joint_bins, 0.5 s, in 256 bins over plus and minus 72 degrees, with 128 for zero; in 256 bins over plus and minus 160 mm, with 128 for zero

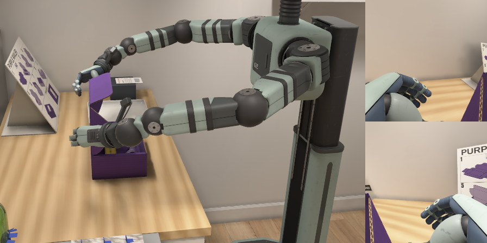R joints 81 46 85 58 14 -33 -35, 676 -215 978, 1 87 -50, 100 0 2, 43, tips 13 12 105, 17 67 106, 3 67 105, -11 68 102. L joints 78 42 93 58 20 -29 -39, 681 173 980, -1 -87 -50, -100 2 -2, 43, tips 13 -12 104, 17 -67 105, 3 -67 105, -11 -67 102. Torso joints 744. Base. Camera 691 1383 1530, -20 -90 -39, -98 20 3

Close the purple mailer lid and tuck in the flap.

127 131 129 147 126 144 131 175 128 126 128 128 130 128 128 130 128 128 130 128 126 130 129 146 125 143 132 173 128 130 128 128 126 128 128 126 128 128 126 128 128 128 128 128
